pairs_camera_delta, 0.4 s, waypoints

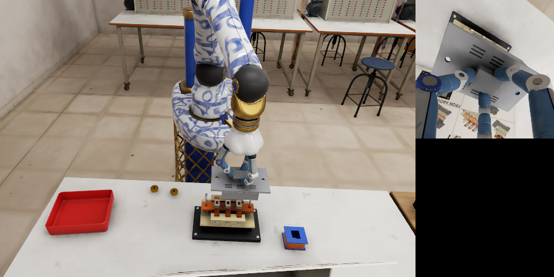R 82 90 739, -2 80 60, 100 4 -2, 31, tips 0 -23 145, 21 12 146, -21 11 145. Base. Camera 703, 3 -81 -59

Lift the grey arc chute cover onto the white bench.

position x=+104 y=-25 z=+51 rotation rx=+0.1 ry=+0.0 rz=-0.1 grip=-15 thumb thumb_x=+0 thumb_y=+18 thumb_z=-9 index index_x=-25 index_y=-14 index_z=-15 middle middle_x=+25 middle_y=-13 middle_z=-14 | base forward=+0 left=+0 turn_left=+0.0
